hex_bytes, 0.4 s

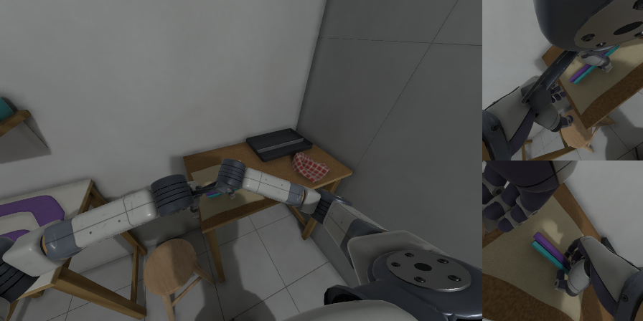R -46 505 422, 20 98 7, -41 2 91, 13, tips 17 27 107, 18 64 107, 6 45 64, -10 42 57, -22 41 52. L -149 459 316, 0 100 0, 24 0 -97, 44, tips 15 -17 124, 21 -77 125, 4 -76 125, -12 -77 122, -28 -79 109. Camera 520, 0 63 77, 100 0 0

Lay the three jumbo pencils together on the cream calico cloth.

84480289C800800800E7680080080080080080080080080080080080080080080080080080080080080089F800800800800800800800800800800800800800800800
